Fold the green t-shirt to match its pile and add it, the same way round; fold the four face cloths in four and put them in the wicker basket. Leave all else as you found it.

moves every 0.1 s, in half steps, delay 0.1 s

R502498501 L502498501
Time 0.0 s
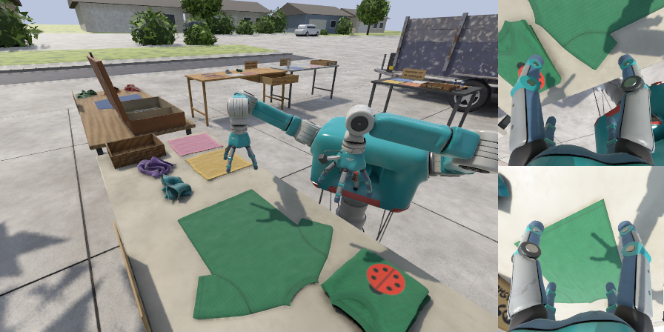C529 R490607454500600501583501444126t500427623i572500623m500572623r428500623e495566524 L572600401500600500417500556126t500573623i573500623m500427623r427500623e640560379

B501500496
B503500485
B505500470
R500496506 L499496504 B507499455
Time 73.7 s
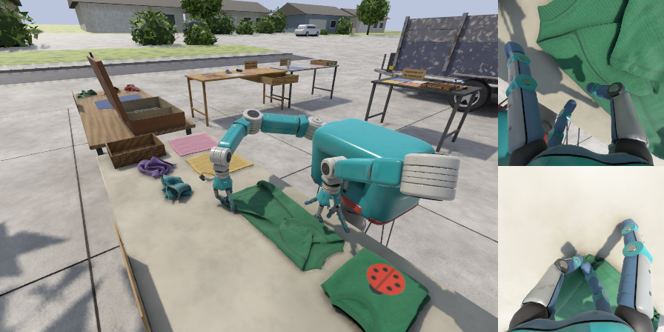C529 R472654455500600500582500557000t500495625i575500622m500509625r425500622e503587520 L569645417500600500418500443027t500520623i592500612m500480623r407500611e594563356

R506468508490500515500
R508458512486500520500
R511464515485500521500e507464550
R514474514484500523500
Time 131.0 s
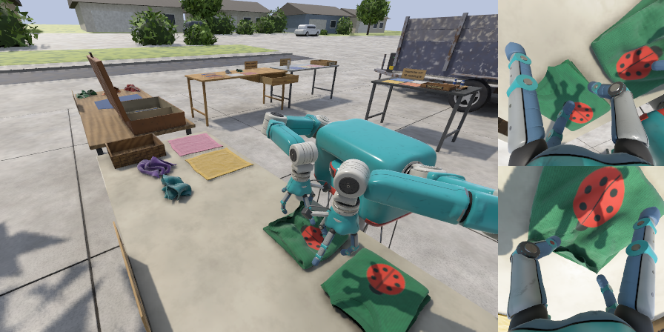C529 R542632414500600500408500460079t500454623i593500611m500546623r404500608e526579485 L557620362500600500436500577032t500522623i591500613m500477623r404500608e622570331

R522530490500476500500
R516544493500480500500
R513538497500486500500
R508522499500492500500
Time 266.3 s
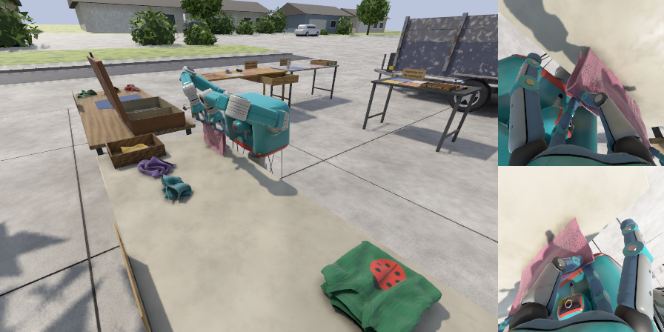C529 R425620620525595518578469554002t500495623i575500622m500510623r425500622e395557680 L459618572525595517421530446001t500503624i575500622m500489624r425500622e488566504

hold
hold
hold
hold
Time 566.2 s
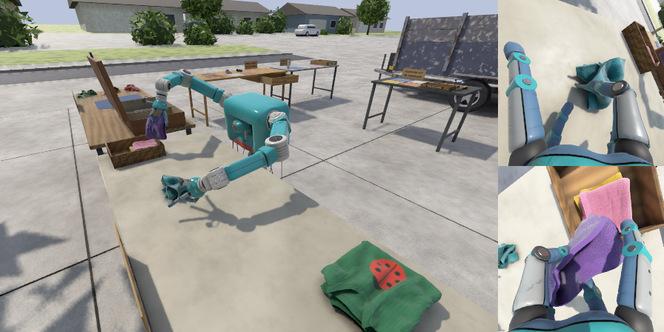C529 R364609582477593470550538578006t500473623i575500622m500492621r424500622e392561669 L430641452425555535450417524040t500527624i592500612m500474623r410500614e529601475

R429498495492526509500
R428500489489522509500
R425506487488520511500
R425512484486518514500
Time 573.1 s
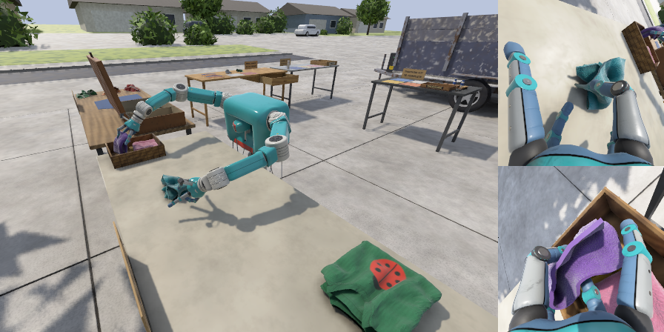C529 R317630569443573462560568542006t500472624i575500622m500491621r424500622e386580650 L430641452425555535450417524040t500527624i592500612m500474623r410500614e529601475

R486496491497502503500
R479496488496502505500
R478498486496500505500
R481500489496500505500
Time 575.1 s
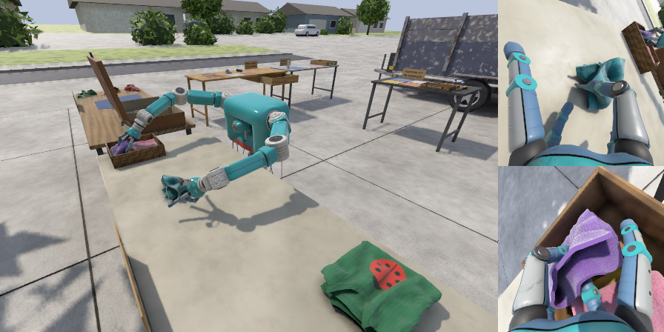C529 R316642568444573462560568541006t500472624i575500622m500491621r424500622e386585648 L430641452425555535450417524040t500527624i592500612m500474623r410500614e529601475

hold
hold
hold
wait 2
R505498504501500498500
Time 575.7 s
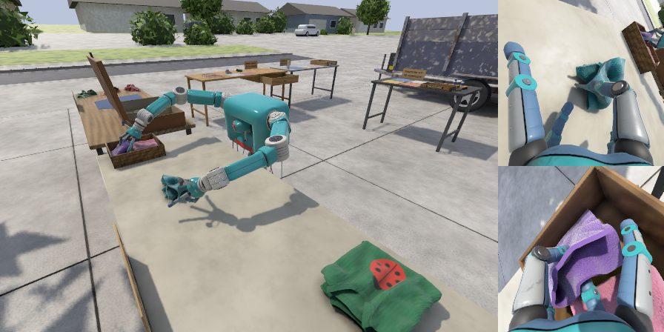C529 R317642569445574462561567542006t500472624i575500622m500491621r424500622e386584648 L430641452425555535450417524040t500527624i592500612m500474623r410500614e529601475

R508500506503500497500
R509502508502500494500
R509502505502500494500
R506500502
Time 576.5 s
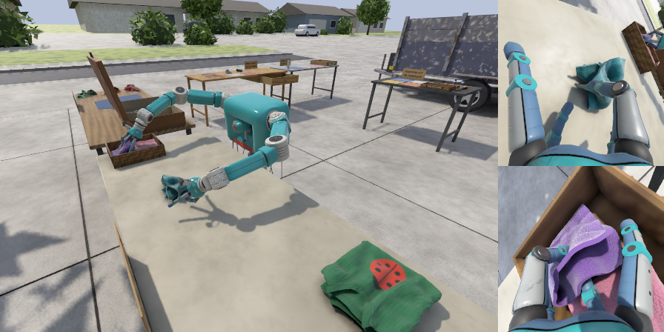C529 R319643570448578464564563544006t500472624i575500622m500491621r424500622e385584649 L430641452425555535450417524040t500527624i592500612m500474623r410500614e529601475

Rt500489500m500504502r503500501
Rt500489500
Rt500488499m500504502
Rm500504502
Rm500504502
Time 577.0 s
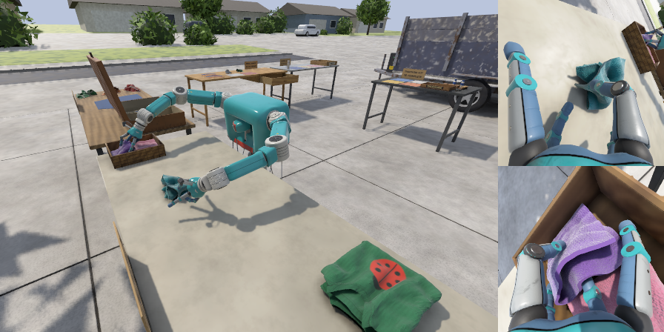C529 R319643570448578464564563544021t500461624i573500623m500495623r427500623e385584649 L430641452425555535450417524040t500527624i592500612m500474623r410500614e529601475

Rm500504502
Rm500504502
Rm500504502
Rm500504502
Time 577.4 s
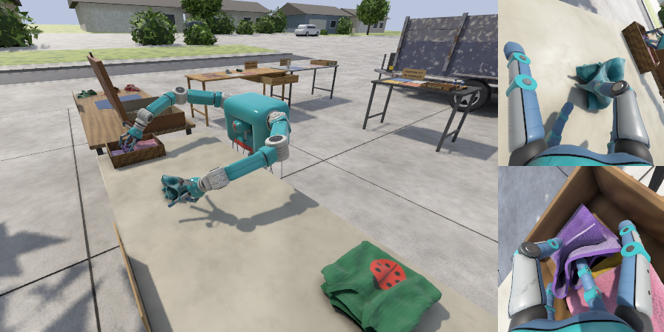C529 R319643570448578464564563544029t500457623i573500623m500499625r428500623e385584649 L430641452425555535450417524040t500527624i592500612m500474623r410500614e529601475

Rm500504502
Rm500504502
Rm500504501
Rm500504501
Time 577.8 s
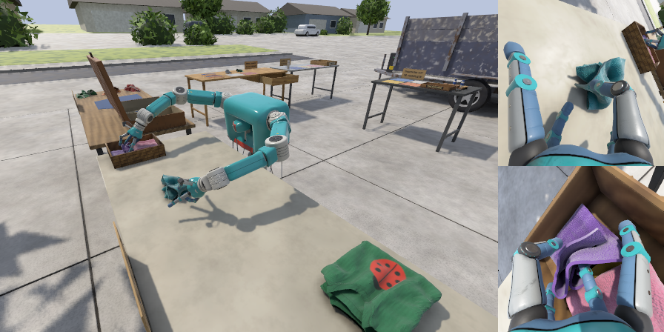C529 R319643570448578464564563544033t500457623i573500623m500504627r428500623e385584649 L430641452425555535450417524040t500527624i592500612m500474623r410500614e529601475

Rm500504501
R506496505501500498500m500505501
R514494509503500497500m500505501
R522490514504500495500m500505501
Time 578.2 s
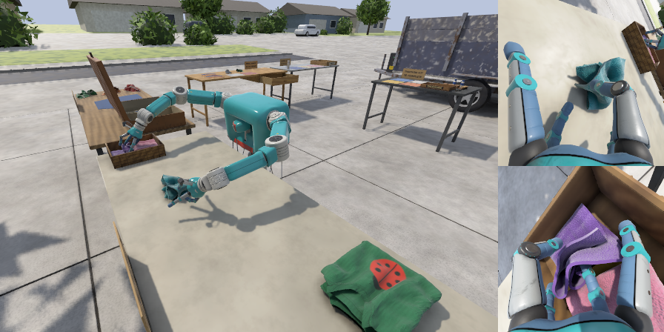C529 R320643571448578465564562544037t500457623i573500623m500508628r428500623e385584649 L430641452425555535450417524040t500527624i592500612m500474623r410500614e529601475

R529488519506500492500m500505501
R530486523506500490500m500505501
R532486521506500490500m500505500
R530484520506500490500m500505500
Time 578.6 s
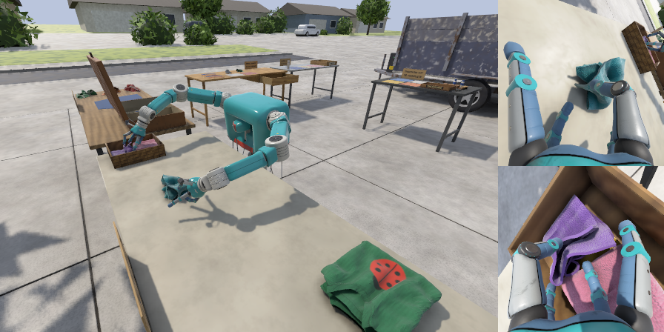C529 R325642574453582468568557546042t500457623i573500623m500513629r428500623e385580653 L430641452425555535450417524040t500527624i592500612m500474623r410500614e529601475

R529480519508500491500m500505500
R529476519506500492500
R528474516505500491500m500501499
R527470515505500491500m500499499
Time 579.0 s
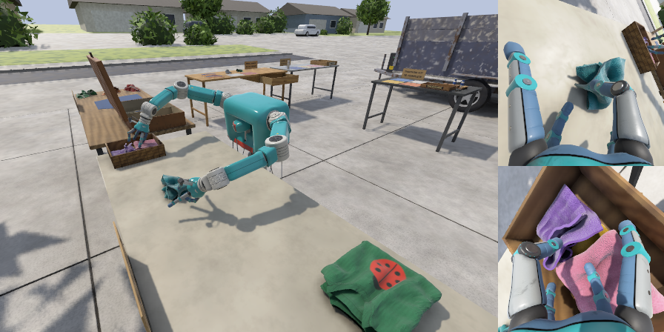C529 R331638579458587472571550549047t500457623i573500623m500517629r428500623e386576657 L430641452425555535450417524040t500527624i592500612m500474623r410500614e529601475

R524470512505500494500m500498499
R521466510504500495500m500497498
R519464508504500495500
R519464505504500495500m500497498
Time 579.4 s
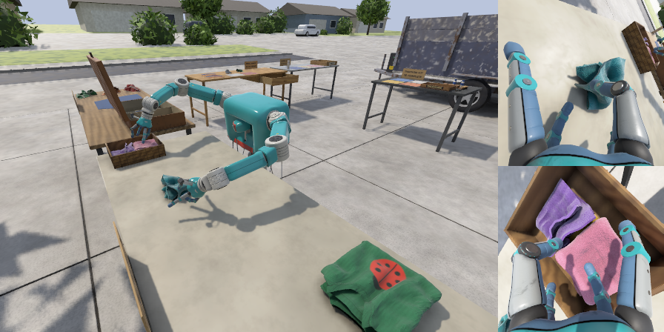C529 R336632581463589475574545550045t500457623i573500623m500516627r428500623e387572659 L430641452425555535450417524040t500527624i592500612m500474623r410500614e529601475

R517464504501500496500m500497498
R512472505503500497500m500497498
R506480502501500498500m500497498
hold
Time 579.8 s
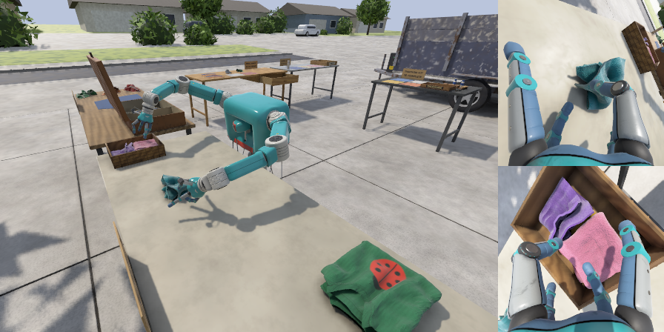C529 R340625582466591477575541551041t500457623i573500623m500512625r428500623e388569660 L430641452425555535450417524040t500527624i592500612m500474623r410500614e529601475

hold
hold
hold
Rt500511501i502500498m500496500r500500499
Ri493500502r509500503
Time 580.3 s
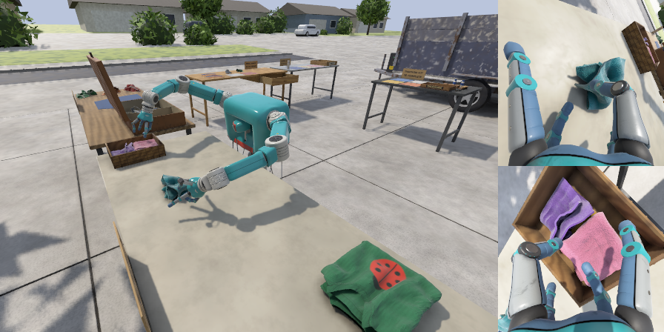C529 R340625582466591477575541551039t500457623i573500623m500510623r428500623e388569660 L430641452425555535450417524040t500527624i592500612m500474623r410500614e529601475

Rt500509500i492500503r510500503
Ri490500503r510500503
Ri493500502r507500501
Ri495500501r505500501
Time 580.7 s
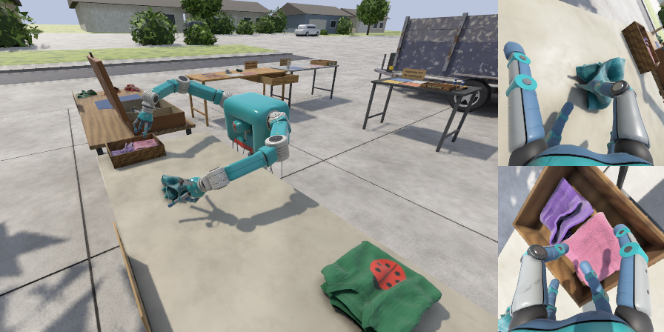C529 R340625582466591477575541551025t500468623i565500626m500507624r437500626e388569660 L430641452425555535450417524040t500527624i592500612m500474623r410500614e529601475

Ri496500500r505500500
Ri496500500r504500500
Ri496500500r504500500
Ri496500500r504500500
Ri496500500r504500500
Ri496500500r504500500
Ri496500500r503500499
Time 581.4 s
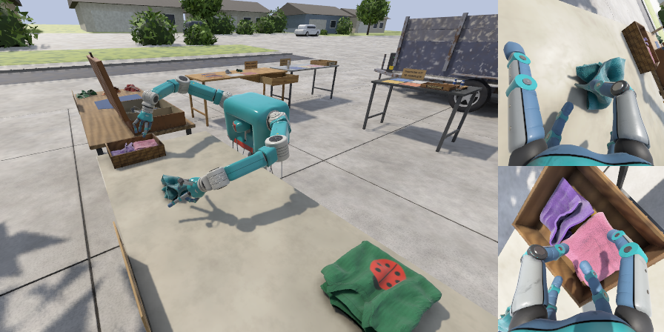C529 R340625582466591477575541551025t500468623i556500626m500506623r447500626e388569660 L430641452425555535450417524040t500527624i592500612m500474623r410500614e529601475

R500496500i496500500r503500499
R494496498r503500499
R486498491497500503500i497500499r504500499
R480500486496500505500i497500499r504500499
R474500484496500505500i497500499r504500499
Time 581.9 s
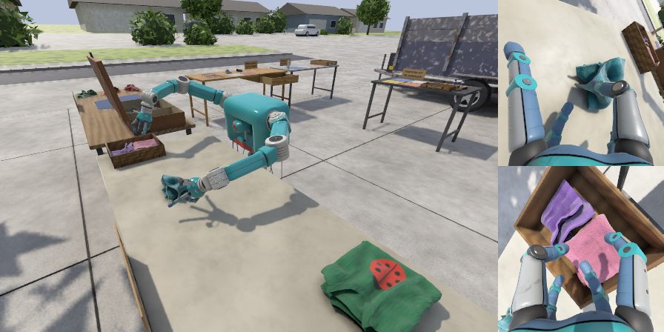C529 R338625581465591476575542551025t500468623i552500626m500506623r451500625e388570659 L430641452425555535450417524040t500527624i592500612m500474623r410500614e529601475

R467502480496500507500i496500499r504500499
R464504478495500509500i496500499
R462506476494498508500i496500499
R464508478494498508500i496500499
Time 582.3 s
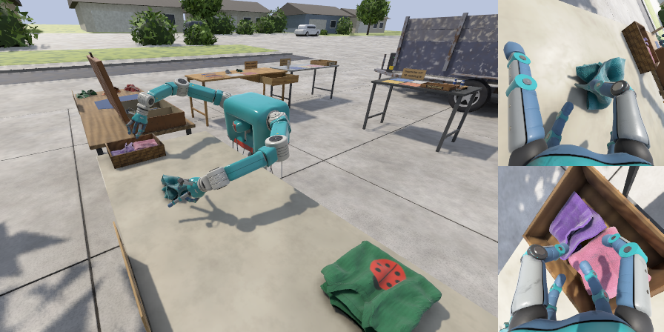C529 R331626577461588474573547550025t500468623i547500624m500506623r456500624e387573654 L430641452425555535450417524040t500527624i592500612m500474623r410500614e529601475

R464510478495500509500r501500500
R465510476495500509500
R465512476494500508500
R464514475492500509500
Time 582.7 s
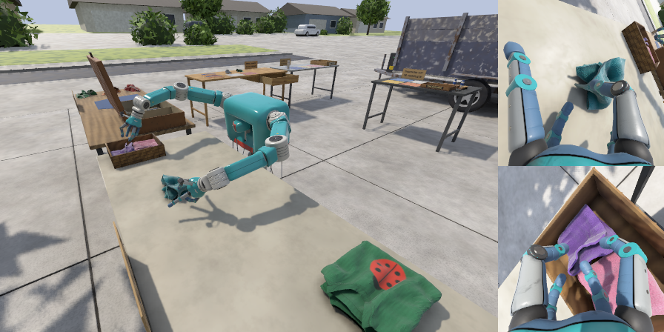C529 R323628571456585470570553549025t500468623i544500623m500506623r456500624e387578647 L430641452425555535450417524040t500527624i592500612m500474623r410500614e529601475

R462520473494500510500
R467524477495500509500
R473528482494500508500
R485530490495500506500
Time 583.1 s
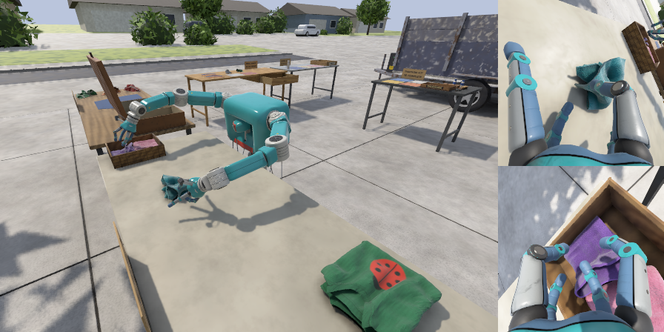C529 R314633565451580466566559546025t500468623i543500623m500506623r457500624e388586638 L430641452425555535450417524040t500527624i592500612m500474623r410500614e529601475

R495530496
R500528500
R502524501
R502518501501500498500
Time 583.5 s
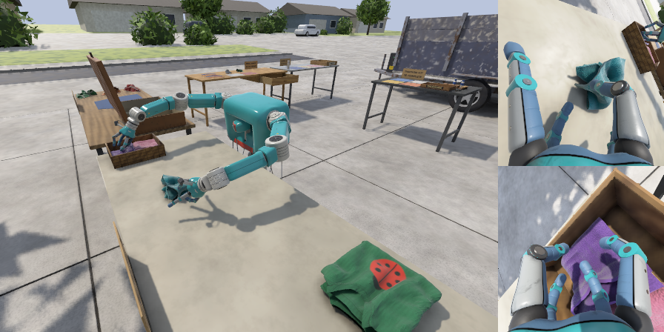C529 R312640564449578464564562545025t500468623i543500623m500506623r457500624e389591635 L430641452425555535450417524040t500527624i592500612m500474623r410500614e529601475

R502510501
R502502501
hold
hold
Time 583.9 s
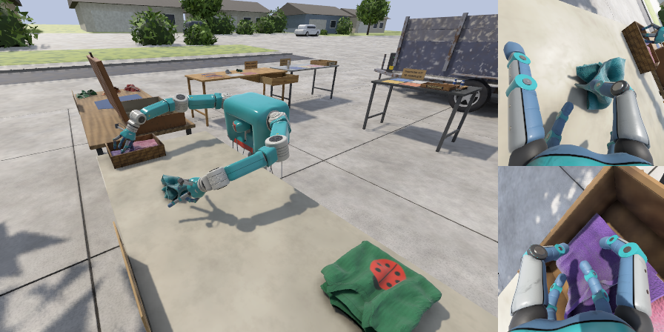C529 R312644564450579465565561545025t500468623i543500623m500506623r457500624e389593635 L430641452425555535450417524040t500527624i592500612m500474623r410500614e529601475

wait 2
R502500501
R503502503501500498500
R506506502503500497500
R507508504504500495500
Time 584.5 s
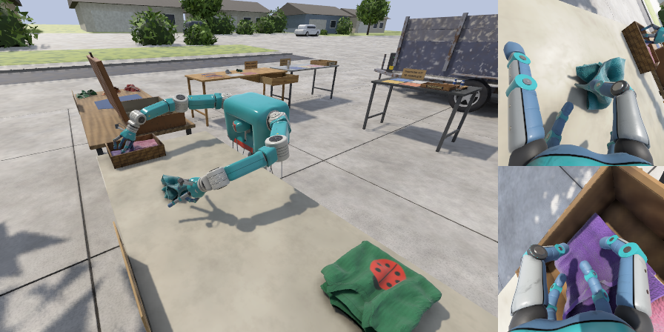C529 R312644564450580465565560546025t500468623i543500623m500506623r457500624e389593635 L430641452425555535450417524040t500527624i592500612m500474623r410500614e529601475

R510506506504500495500
R514504509504500495500
R514498512504500493500
R515496513504500493500m500501500
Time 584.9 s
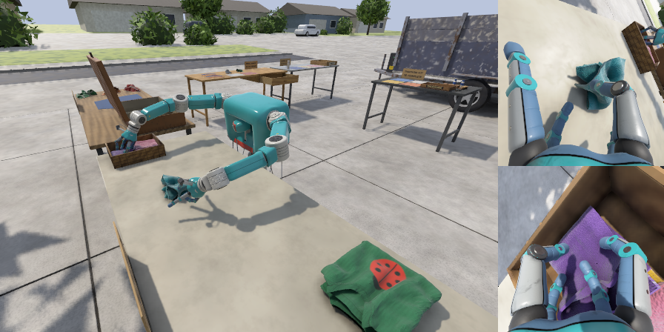C529 R314647565454583468568556547024t500468623i543500623m500506623r457500624e389594635 L430641452425555535450417524040t500527624i592500612m500474623r410500614e529601475

R517494511504500495500m500501500
R518496513505500494500
R518494513505500494500
R518492513504500493500
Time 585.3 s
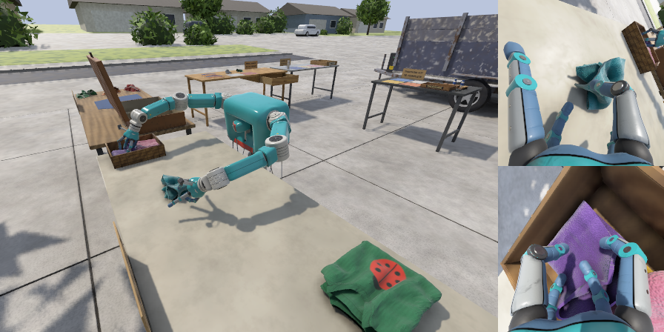C529 R318646568458586471570552549024t500468623i543500623m500506623r457500624e388591638 L430641452425555535450417524040t500527624i592500612m500474623r410500614e529601475

R518490513505500491500
R520488514506500492500
R521484512505500494500
R518478513504500495500
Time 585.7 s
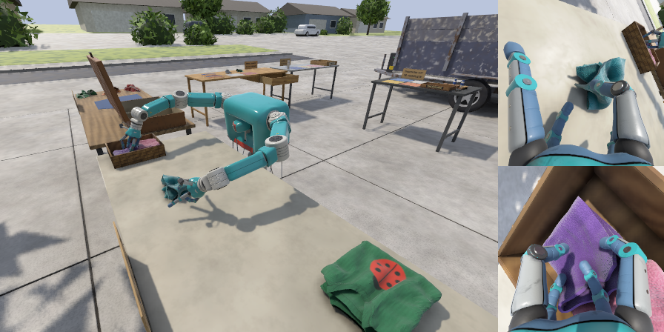C529 R322645571462589474573545551024t500468623i543500623m500506623r457500624e387589640 L430641452425555535450417524040t500527624i592500612m500474623r410500614e529601475

R518468513501500496500e501470514
R519460511503500497500 Le496494499
R524454515
R530452517501500498500
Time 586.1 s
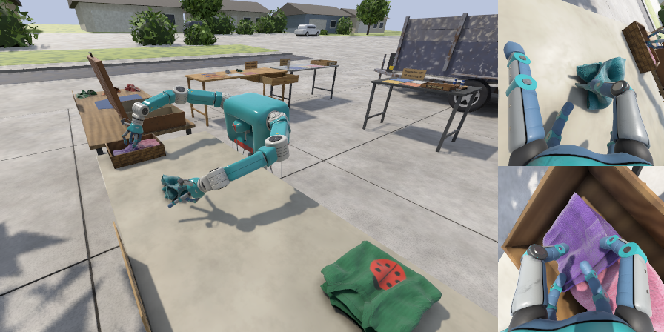C529 R326638573465591476574543552025t500468623i543500623m500506623r457500624e387582644 L430641452425555535450417524040t500527624i592500612m500474623r410500614e529601475

R534456521
R540456521500500497500
R545458525
R542462525501500498500
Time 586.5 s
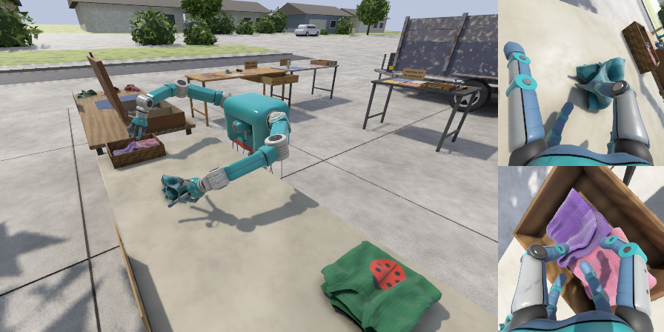C529 R334629577466591476575541552025t500468623i543500623m500507623r457500624e387574652 L430641452425555535450417524040t500527624i592500612m500474623r410500614e529600475

R531472519
R521482512
R510490506
hold
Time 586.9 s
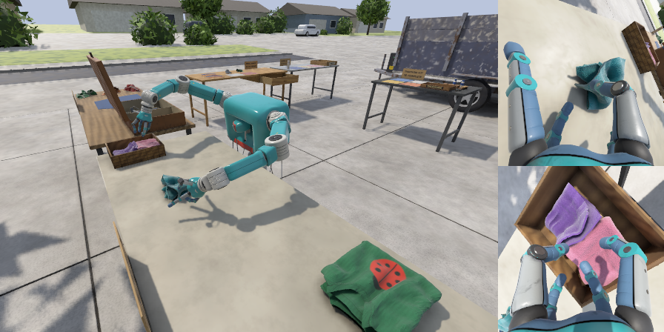C529 R339624581466591477575541552025t500468623i543500623m500507623r457500624e388568658 L430641452425555535450417524040t500527624i592500612m500474623r410500614e529600475

hold
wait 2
L499500504t500498500m500501500r492500493
L496504507
L493508512
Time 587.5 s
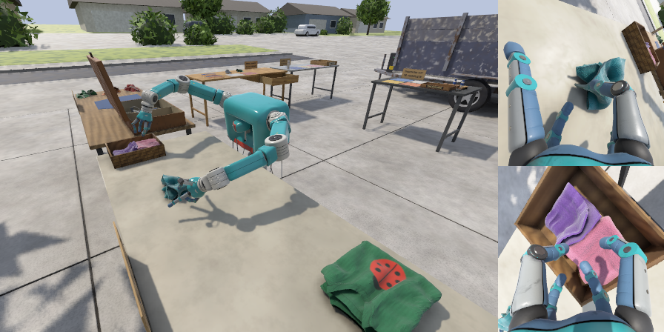C529 R340624581467591477575541552025t500468623i543500623m500507623r457500624e388568659 L430642452425555535450417524040t500526624i592500612m500474623r409500613e529600475

L488512514r497500497
L486512517
L485510518
L480506520r498500498
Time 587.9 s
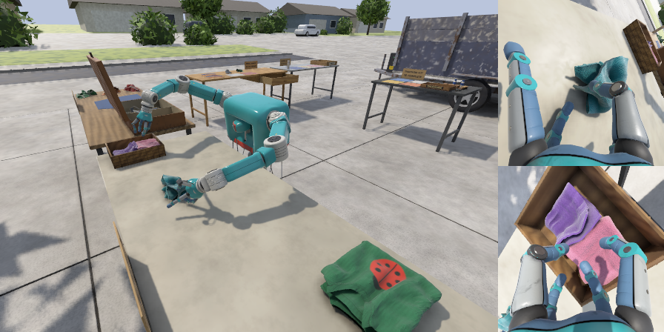C529 R340624581467591477575541552025t500468623i543500623m500507623r457500624e388568659 L428645455425555535450417523037t500525624i592500612m500475623r405500610e528602475

L479504519
L477502515r497500497
L478502513
L482500509
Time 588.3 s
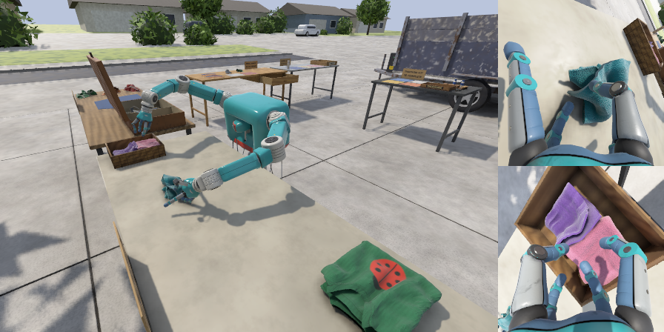C529 R340624581467591477575541552025t500468623i543500623m500507623r457500624e388568658 L423646459425555535450417524037t500525624i592500612m500475623r406500610e525603476

L489498504
hold
hold
hold
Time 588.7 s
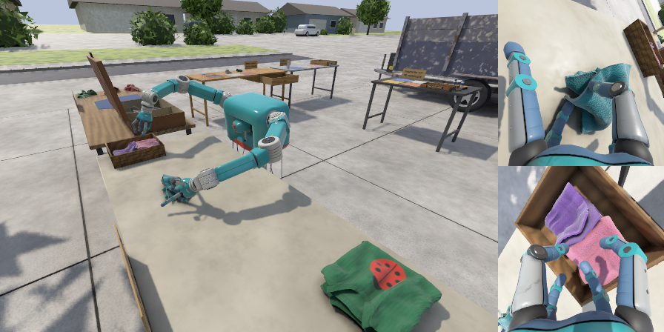C529 R340624581467591477575541552025t500468623i543500623m500507623r457500624e388568659 L420647460425555535450417524037t500525624i592500612m500475623r406500610e522603476

hold
Lt500495500m500504500r498500498
Lt500494500m500505500
Lt500494500m500505500
Lt500494500m500505500
Lt500494500m500505500
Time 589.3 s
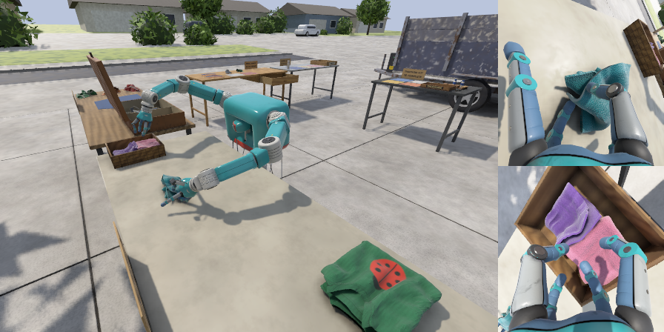C529 R340624581467591477575541552025t500468623i543500623m500507623r457500624e388568659 L420647460425555535450417524028t500519624i592500612m500478623r406500611e522603476

Lt500494500m500505500
Lt500494500m500505500
Lt500494500m500505500
Lt500494500m500506500
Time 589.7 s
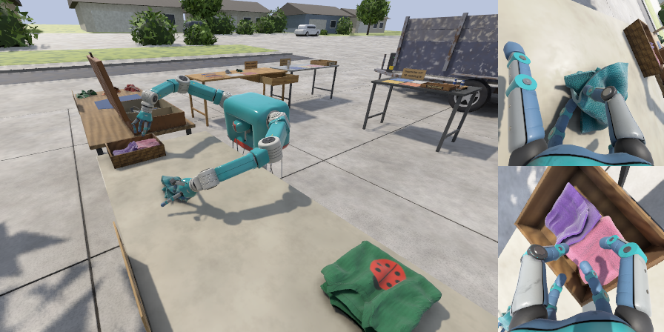C529 R340624581467591477575541552025t500468623i543500623m500507623r457500624e388568659 L420647460425555535450417524016t500512624i592500612m500484623r406500611e522603476

Lt500494499m500506499
Lt500493499m500506499
Lt500494499m500506499
Lt500493499
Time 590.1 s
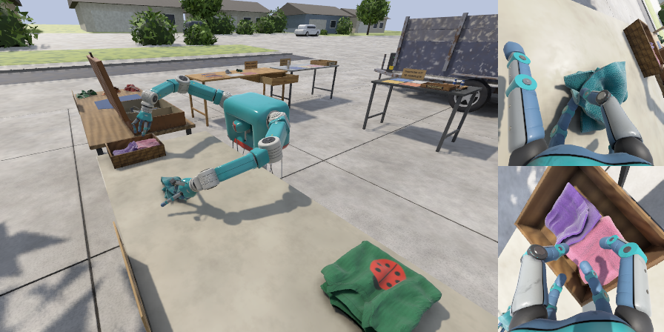C529 R340624581467591477575541552025t500468623i543500623m500507623r457500624e388568659 L420647460425555535450417524005t500507624i592500612m500488624r406500611e522603476

Lt500493499m500507499
Lt500493496m500509496r498500498
Lt500486491i502500499m500520489r501500500
Lt500479486i499500501m500528482r503500502
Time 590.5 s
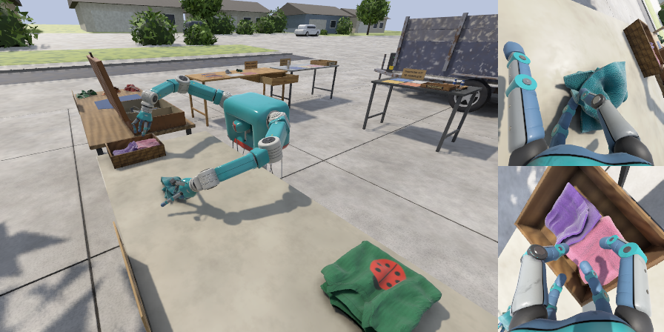C529 R340624581467591477575541552025t500468623i543500623m500507623r457500624e388568659 L420647460425555535450417524004t500505626i592500612m500488625r406500611e522603476

Li496500503m500528481r505500504
Li494500504m500527482r504500503
L503496503i494500504r503500502
L506496502i494500504
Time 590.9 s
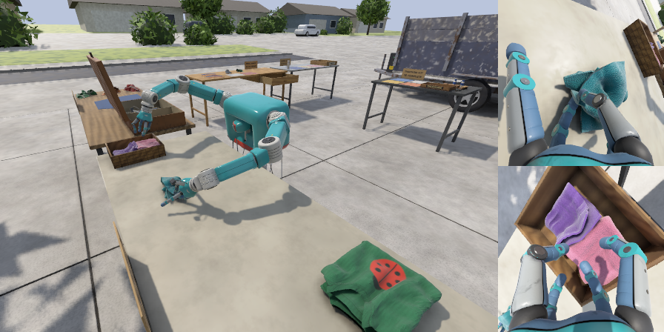C529 R340624581467591477575541552025t500468623i543500623m500507623r457500624e388568659 L420647460425555535450417524001t500504625i589500614m500490624r413500616e522603476

Li494500504
L503496503i494500503r499500499
L503494503i496500502
L505494504i497500502
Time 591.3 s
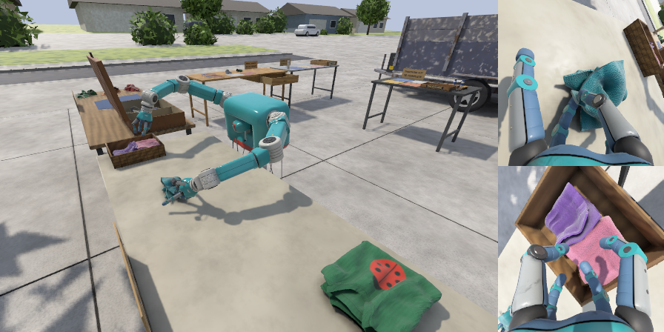C529 R340624581467591477575541552025t500468623i543500623m500507623r457500624e388568659 L421647460425555535450417523001t500504625i582500619m500490624r417500619e523603476

Li496500502r497500498
hold
L503498500i499500500
Li499500500
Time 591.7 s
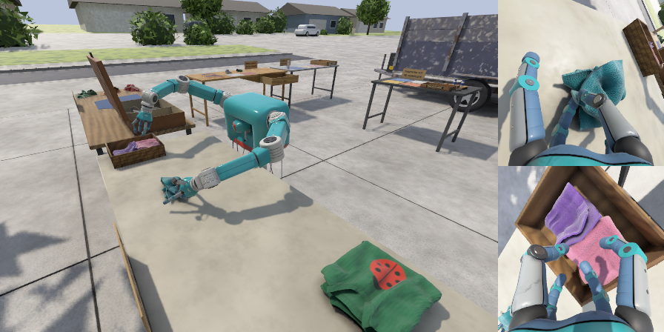C529 R340624581467591477575541552025t500468623i543500623m500507623r457500624e388568659 L421646461425555535450417524001t500504625i577500621m500490624r419500620e524603476

Li498500501
Li498500501
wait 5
R503494503t500504500i543500492m500521500r457500492 L502492501
R506492502498500499500t500503500i550500487m500523500r450500487 L502488501498498499500
R509486505495498496500t500502500i543500486 L502482504500498497500
